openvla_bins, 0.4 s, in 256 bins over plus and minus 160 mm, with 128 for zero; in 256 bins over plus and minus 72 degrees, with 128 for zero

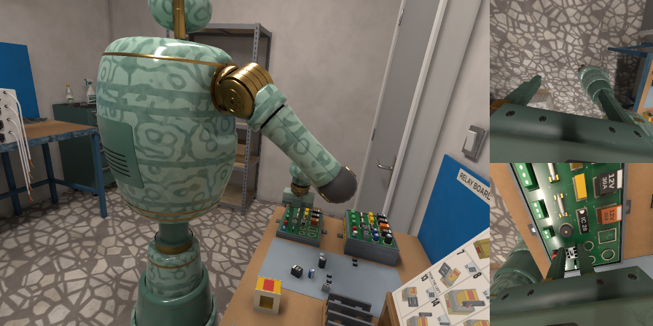R 192 220 984, -7 95 32, 94 17 -29, 23. L -314 -330 1270, -7 95 31, 77 25 -59, 110. Base. Camera 554, 7 -95 -32

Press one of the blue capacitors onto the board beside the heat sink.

130 123 89 127 146 134 64 128 128 128 128 128 128 255 128 128 128
